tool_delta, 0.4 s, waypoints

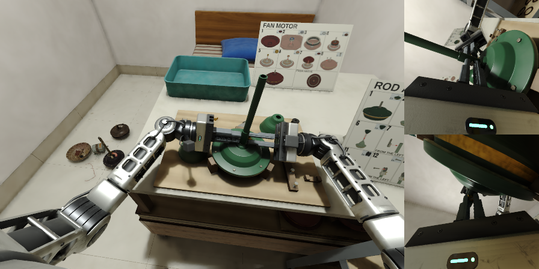R 148 381 318, -99 -3 13, -13 57 -81, 10. L 101 381 324, 99 8 -7, -9 98 -16, 9. Base. Head 8 49. Camera 512, 0 75 66, 100 0 0

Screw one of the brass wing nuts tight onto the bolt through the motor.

R500501495499501464518 L500500500500500429491 B500500500 E499500
